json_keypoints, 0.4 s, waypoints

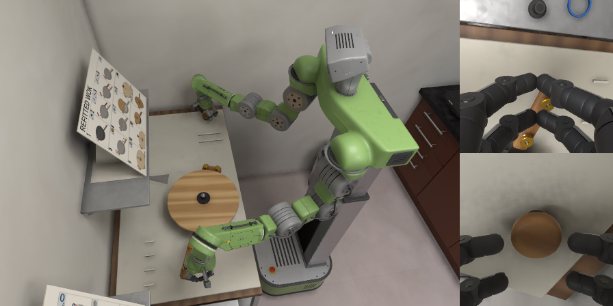R 417 -593 42, -17 -10 -98, 50 -87 0, 48, tips 18 -32 132, 18 32 131, -18 32 131, -18 -32 131. L 561 344 206, 15 1 -99, 98 10 15, 0, tips 18 6 146, 18 -7 146, -18 -6 146, -18 7 146. Base. Camera 539 723 1327, -12 -62 -78, -99 16 2
{"right": {"points": [437.2, -581.4, 159.4, 400.2, -563.5, 41.6, 434.2, -622.8, 41.7], "thumb": [18.4, -32.3, 131.5], "index": [18.4, 32.0, 130.7], "middle": [-18.4, 32.4, 131.2], "ring": [-18.4, -32.2, 130.9]}, "left": {"points": [543.7, 342.2, 324.3, 571.1, 344.9, 207.0, 551.4, 342.9, 204.1], "thumb": [18.1, 6.4, 145.9], "index": [18.4, -6.6, 146.2], "middle": [-18.4, -5.8, 146.0], "ring": [-18.4, 7.3, 145.6]}, "base": [0.0, 0.0, 0.000]}

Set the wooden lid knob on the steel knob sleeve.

{"right": {"points": [437.2, -582.0, 132.7, 400.2, -564.1, 14.9, 434.2, -623.5, 15.1], "thumb": [18.4, -32.1, 131.5], "index": [18.4, 32.3, 130.7], "middle": [-18.4, 32.2, 131.6], "ring": [-18.4, -32.8, 131.1]}, "left": {"points": [543.9, 342.2, 324.3, 571.3, 344.9, 207.0, 551.6, 343.0, 204.1], "thumb": [18.1, 3.5, 144.8], "index": [18.4, -3.2, 144.4], "middle": [-18.4, -3.0, 144.1], "ring": [-18.4, 4.0, 144.1]}}
